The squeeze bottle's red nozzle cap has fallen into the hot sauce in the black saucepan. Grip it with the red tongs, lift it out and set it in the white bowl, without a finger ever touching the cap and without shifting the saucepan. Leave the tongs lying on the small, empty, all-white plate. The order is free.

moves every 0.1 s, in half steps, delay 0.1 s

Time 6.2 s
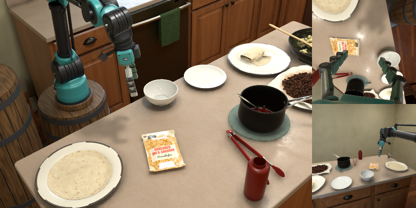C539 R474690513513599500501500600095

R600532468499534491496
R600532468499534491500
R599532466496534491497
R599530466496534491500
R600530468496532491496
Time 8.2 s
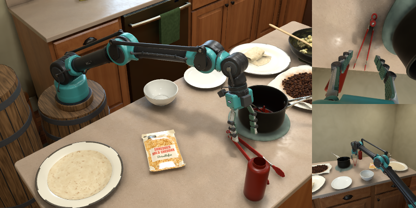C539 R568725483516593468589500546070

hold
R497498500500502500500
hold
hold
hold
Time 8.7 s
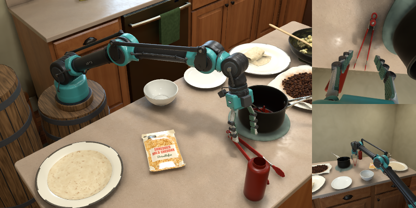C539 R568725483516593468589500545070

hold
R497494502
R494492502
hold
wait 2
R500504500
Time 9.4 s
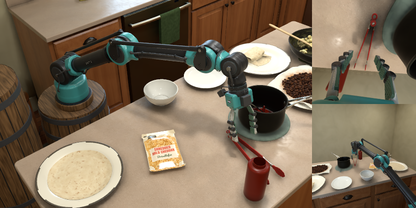C539 R568725483516593468589500545070

R503512498500498500497
R508526494
R509534491500500500494
R509540491
R505540494
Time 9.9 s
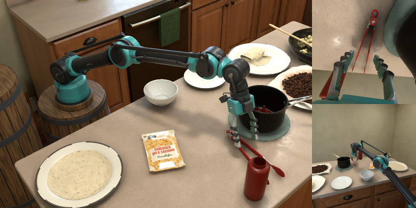C539 R570733481516593468589500545064

R502532496
R499522498
R499514498
R498506501
R498500501
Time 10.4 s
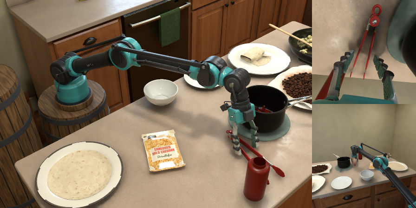C539 R571740481516593468589500545064

hold
R497496500500500500460
R497496502499500498460
R497496502499502498460
hold
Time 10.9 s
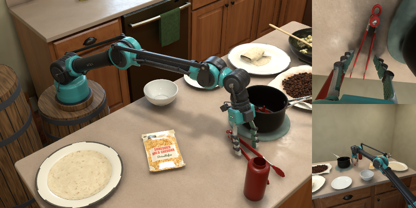C539 R571740481516593468589500545064

R497496500500500500500
R498496501500500500460
R498496501500500500460
R498498501500500500490
R497498500500500500490
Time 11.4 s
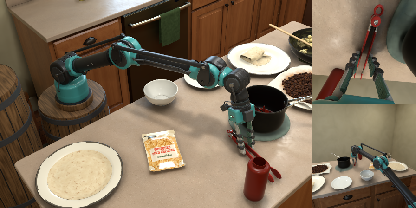C539 R571740481516593468589500545016

R497496500500500500492
R498496501500500500492
R498496501500500500490
R498496501500500500490
R496496501500500500491
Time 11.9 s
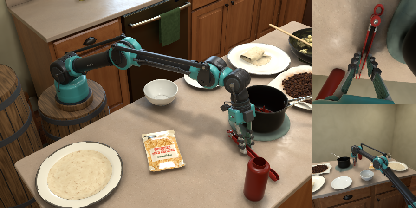C539 R571740481516593468589500545013

R497496502500500500494
R497496502500500500493
R498496501500500500492
R497494500500500500494
R497496500500500500494
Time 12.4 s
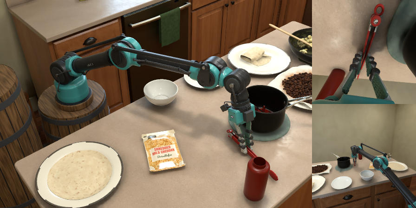C539 R571740481516593468589500545012

R498496501500500500494
hold
hold
hold
R494486502499500498500
R492478503500502497500
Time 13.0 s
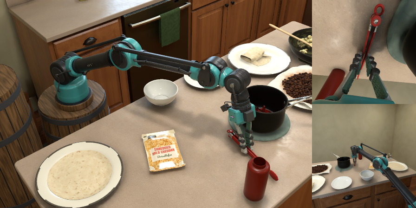C539 R571740481516593468589500545012

R487466512502506499500
R480456524503510500500
R471448538507518503500
R463448548510526503500
R461452555512532503500
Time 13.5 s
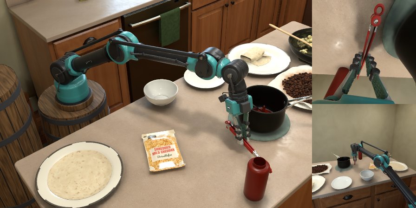C539 R567731485513594470593499537012

R460454558515532504500
R463454556518532504500
R466454552517534503500
R469456549518534502500
R470454548520532500500
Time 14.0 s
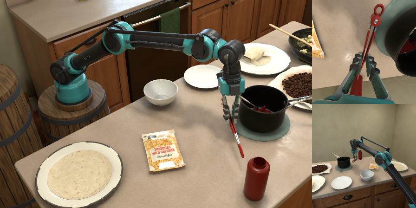C539 R558720500502598480600499507012

R474454543522532499500
R477454541520532498500
R481452538521530495500
R482452537521530495500
R487452534521530492500
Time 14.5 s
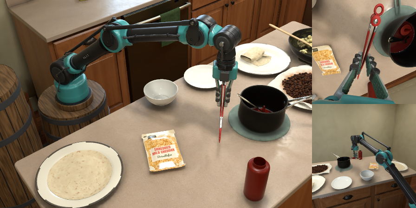C539 R551708512500600499597499477012

R492452533521530492500
R492452530522530489500
R494454526522528489500
R497452524522528487500
R502454523521528485500
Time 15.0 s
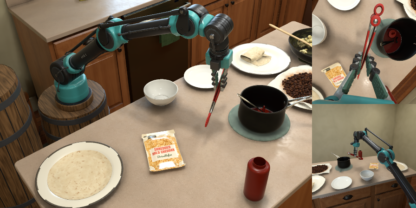C539 R549696520510598518587500451012

R502454520520528483500
R506454515518528484500
R510454515519528482500
R512456513518528480500
R514458510517526478500
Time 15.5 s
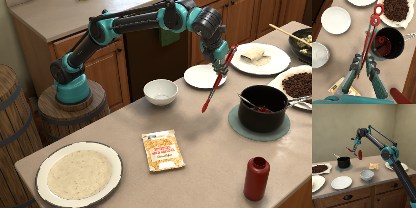C539 R552683526533589531569500428012

R517460507517526478500
R522462507515526477500
R525462504514526475500
R527466500514526475500
R530468498511526475500
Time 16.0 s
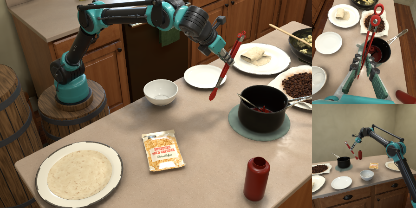C539 R558675527555576533552500414012

R535472497510526473500
R538476495510526473500
R542480490509524471500
R546482489506524471500
R550488487506526471500
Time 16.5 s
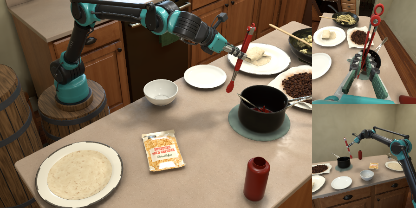C539 R570668525581554524528500404012

R551494486505526472517
R551498486503522473500
R546500489501518477500
R532502490501514484500
R520500493500510490500
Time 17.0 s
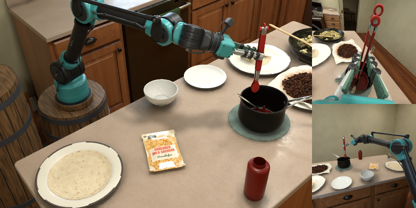C539 R582667522593535509510500400022

R508498497
hold
hold
R505498507499500498500
R514500512
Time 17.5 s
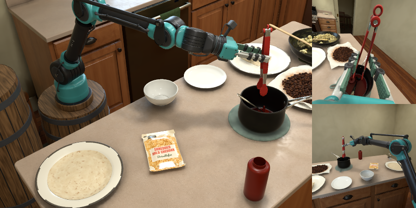C539 R586668521595531505505500400031

R521506522
R521512527
R524524530
R521538527
R516548518
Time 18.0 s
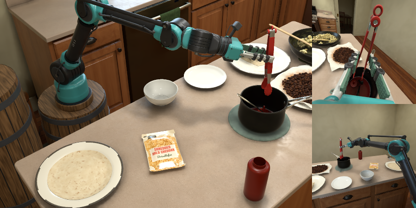C539 R592673527595530505505500400031

R508554511
R502552506
R500544503
R498530501
R498516501
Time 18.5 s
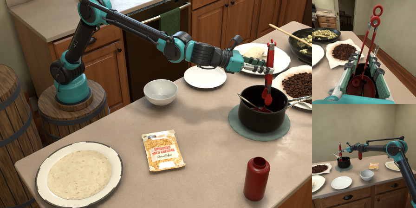C539 R594687529595530505505500400031

R496506501
hold
hold
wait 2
R498498501
R496502501
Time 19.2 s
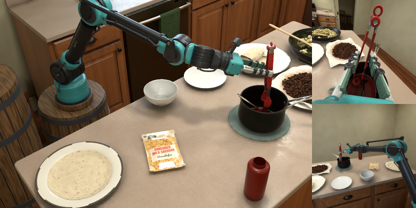C539 R594689529595530505505500400031

R496510501501500502500
R496516501
R497520502
R497522502
R497516500
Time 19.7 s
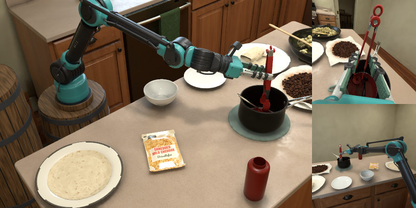C539 R594693530595531505505500400031

R497510500
R496504501
hold
hold
R498494501500500500490
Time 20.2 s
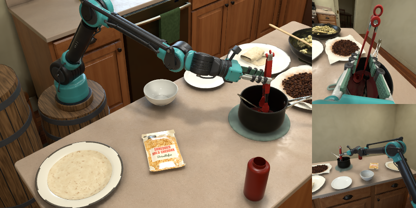C539 R593697529595531505505500400031

R498494501499500498490
R498496501499500498490
hold
R497496500500500500490
hold
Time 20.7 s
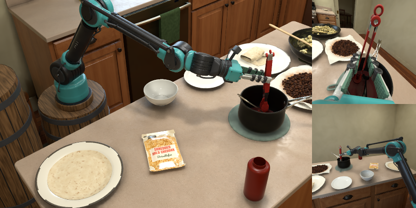C539 R594697530595531505505500400022

hold
hold
hold
hold
hold
R497496502500500500492
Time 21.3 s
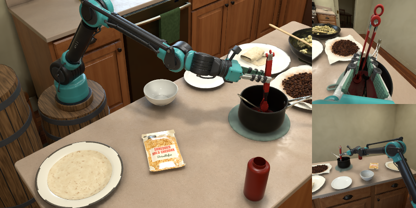C539 R594697529595531505505500400019

hold
hold
hold
R498490501
R498482501
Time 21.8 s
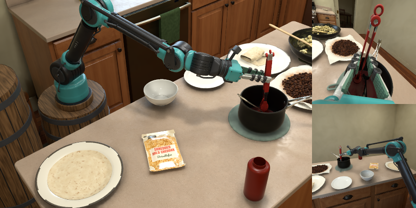C539 R593697530595531505505500400019

R496466501
R496450501
R497432500
R498418501
R492408503
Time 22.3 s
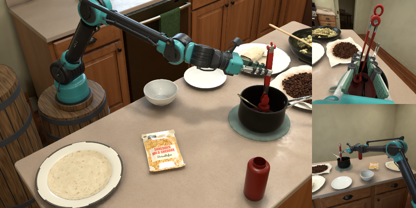C539 R593687529595532505506500400019

R485406506
R465416510499500496500
R447430516500498493500
R425448522500498493500
R409464528501498494500
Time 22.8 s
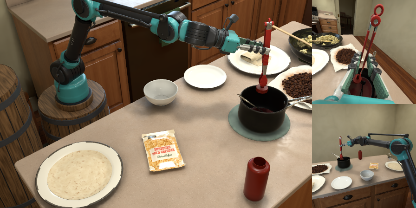C539 R587665531595530506506500400019

R399480530501498494500
R397490532
R396498533499496498500
R396504533
R396508533500496500500
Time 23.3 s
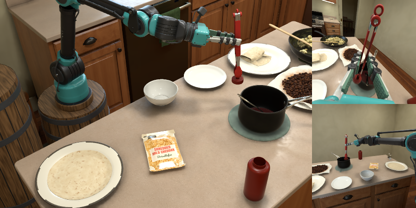C539 R558661540596526507508499400019

R396512533
R397514532501496502500
R397516532
R398518533500496503500
R398520533
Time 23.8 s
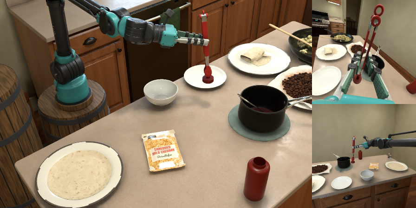C539 R530665549596526510510500401019

R398520533501496504500
R398524533499496506500
R400528532
R404530531500498503500
R417532528501498504500
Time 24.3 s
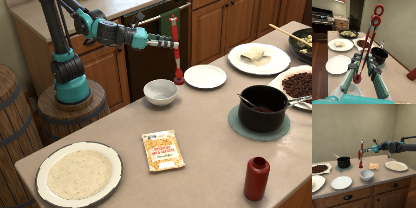C539 R503673557595528512512499401019

R432532522499498506500
R453526514
R471518508
R488510504501498502500
hold
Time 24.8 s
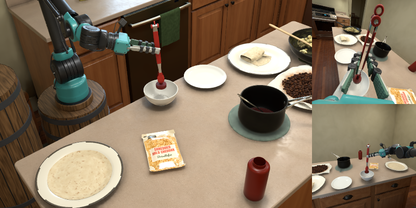C539 R490680561594531513514500401018

hold
hold
R497504500
R497514500499500498500
R498528501
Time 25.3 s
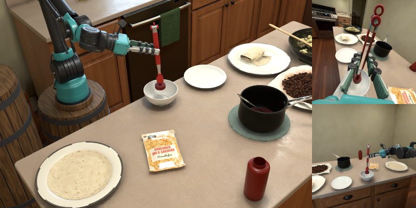C539 R490681561594531513514500401018

R500538500
R499546498
R499548498
R498540501
R498528501
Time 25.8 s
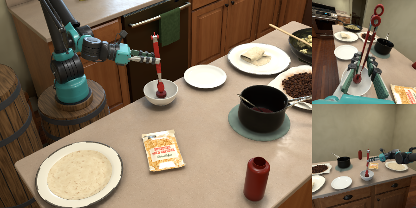C539 R490692561594530513514499401018

R497516500
R497508500500500500510
R498502501500500500509
hold
hold
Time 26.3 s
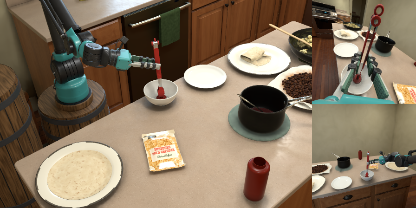C539 R490697561594531513514499401018

hold
hold
hold
hold
R498488501
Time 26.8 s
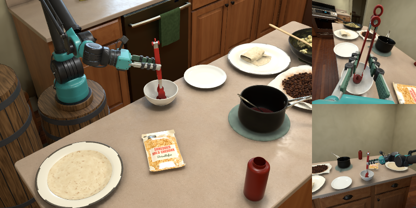C539 R490697561594531513514499401029

R498476501503502500490
R497460502503502500490
R498448504500500500490
R503440505498498504500
R511440509497498510500
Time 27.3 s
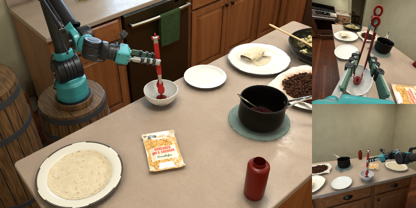C539 R490690561594532513513501401029

R522452514498498518490
R528466519497498527490
R535484524495496531492
R539496527495496531493
R541504527494496533494
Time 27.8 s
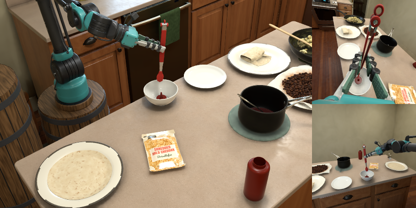C539 R498680566583553514516500401012

R543510529494496536494
R544514530494496536494
R544514530494496533500
R545516532494496533500
R546520531493496535500
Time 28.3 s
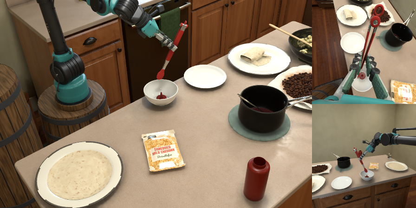C539 R510684574560579512520500402012

R548524532491496536500
R547524535494496536500
R549526534494496536500
R550528533493496535500
R550532536493496535500
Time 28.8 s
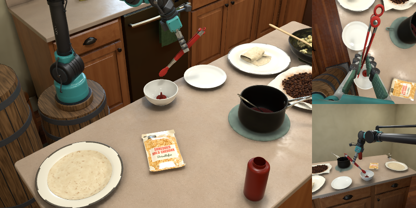C539 R523691582533594508523500403012

R551534537491496536500
R554538538491496536500
R555542539491496536500
R557548538493496535500
R558552540492496533500
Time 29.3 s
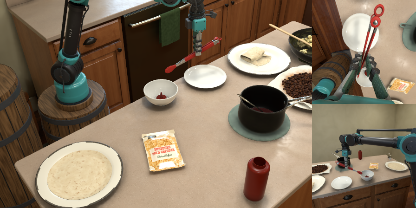C539 R539703593496600499526500404012

R558558540490496534500
R556562541490496534500
R549560534493496527500
R539554527493496522500
R526540519496498515500
